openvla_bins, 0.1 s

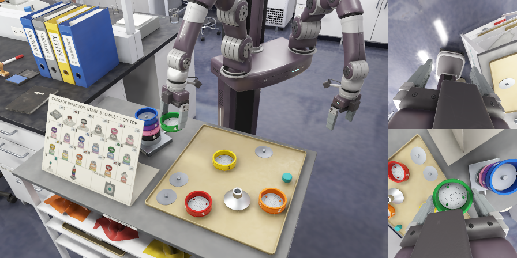R -77 -34 1158, -13 87 48, -68 -43 60, 89. L 568 -29 1240, 4 78 62, -87 33 -36, 94. Base. Camera 877, -4 -78 -62

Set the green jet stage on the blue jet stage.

115 119 135 128 133 132 217 128 128 128 128 128 128 255 128 128 128
